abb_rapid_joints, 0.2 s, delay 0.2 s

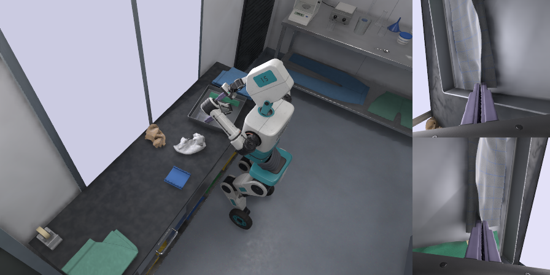R joints 105 57 -119 116 -119 46 151, 541 -220 45, 54 18 -82, 82 13 56, 2. L joints 119 1 -128 113 69 -61 42, 475 15 48, 57 5 -82, -80 -21 -57, 3. Torso joints 253. Base. Camera -290 1231 1639, 33 -53 -78, -81 -58 6
T_ROB_R: MoveAbsJ [104.6,57.4,-119.4,115.7,-119.0,46.2,151.3], vmax, fine, tool0;
T_ROB_R: g_MoveTo 1.9;
T_ROB_L: MoveAbsJ [119.3,0.7,-127.7,113.0,69.0,-60.8,42.1], vmax, fine, tool0;
T_ROB_L: g_MoveTo 2.8;
Set_torso [252.9];
Set_base [0.0,0.0,0.0];

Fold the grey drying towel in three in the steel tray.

T_ROB_R: MoveAbsJ [100.5,59.0,-116.8,117.7,-124.7,47.1,153.6], vmax, fine, tool0;
T_ROB_R: g_MoveTo 1.2;
T_ROB_L: MoveAbsJ [118.3,-1.5,-128.3,113.3,67.3,-62.6,45.4], vmax, fine, tool0;
T_ROB_L: g_MoveTo 5.5;
Set_base [-0.1,0.0,0.0];
